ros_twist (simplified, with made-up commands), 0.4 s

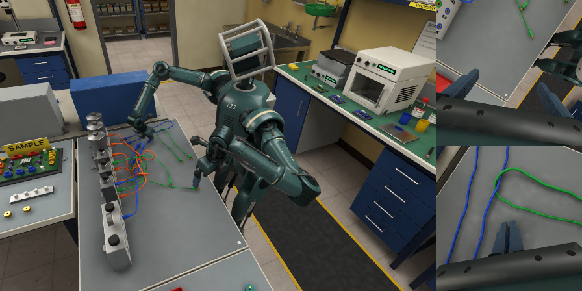R 426 -357 23, -38 -34 -86, -68 73 1, 4. L 332 316 292, 9 -24 -97, -93 -36 1, 110. Base. Camera 576 900 940, -34 -71 -62, -91 41 3

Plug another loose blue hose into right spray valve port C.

right_twist: {linear: {x: -0.003, y: -0.003, z: 0.000}, angular: {x: 0.01, y: -0.01, z: 0.01}}
right_gripper: {position: 0.000}
left_twist: {linear: {x: 0.000, y: 0.000, z: 0.000}, angular: {x: 0.00, y: 0.00, z: 0.00}}
left_gripper: {position: 0.110}
cmd_vel: {linear: {x: 0.000, y: 0.000}, angular: {z: 0.000}}
